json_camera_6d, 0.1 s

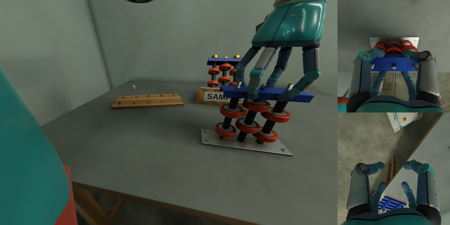R 399 42 -77, 0 87 50, 42 -45 79, 57, tips 0 -35 123, 35 0 123, 0 35 123, -35 0 123. L 188 -46 227, 0 86 50, 83 -28 48, 55, tips 0 34 123, 34 0 123, 0 -34 123, -34 0 123. Base. Head 44 30. Camera 216, 0 -87 -50
{"right": {"position": [0.399, 0.042, -0.077], "rotation": [-0.909, -0.206, 0.362, 0.417, -0.450, 0.790], "gripper": 0.057, "thumb": [0.000, -0.035, 0.123], "index": [0.035, 0.000, 0.123], "middle": [0.000, 0.035, 0.123], "ring": [-0.035, 0.000, 0.123]}, "left": {"position": [0.188, -0.046, 0.227], "rotation": [-0.558, -0.418, 0.716, 0.830, -0.279, 0.484], "gripper": 0.055, "thumb": [0.000, 0.034, 0.123], "index": [0.034, 0.000, 0.123], "middle": [0.000, -0.034, 0.123], "ring": [-0.034, 0.000, 0.123]}, "base": [0.000, 0.000, 0.000], "head": [0.767, 0.521]}

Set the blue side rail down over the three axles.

{"right": {"position": [0.399, 0.042, -0.077], "rotation": [-0.909, -0.206, 0.362, 0.417, -0.450, 0.790], "gripper": 0.057, "thumb": [0.000, -0.035, 0.123], "index": [0.035, 0.000, 0.123], "middle": [0.000, 0.035, 0.123], "ring": [-0.035, 0.000, 0.123]}, "left": {"position": [0.188, -0.062, 0.219], "rotation": [-0.557, -0.419, 0.717, 0.830, -0.277, 0.483], "gripper": 0.060, "thumb": [0.000, 0.037, 0.123], "index": [0.037, 0.000, 0.123], "middle": [0.000, -0.037, 0.123], "ring": [-0.037, 0.000, 0.123]}, "base": [0.000, 0.000, 0.000], "head": [0.767, 0.521]}
